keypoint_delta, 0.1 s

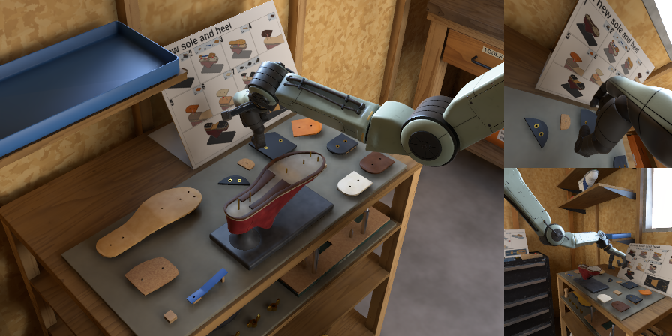R 5 902 1156, 11 99 6, -33 -2 94, 30, tips 22 23 129, 22 90 130, 8 53 90, -13 48 79. Camera 1808, 0 66 75, 100 -1 0

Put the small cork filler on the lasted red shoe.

R487514502512497496507499504t500500500i499500501m500500499r500500500
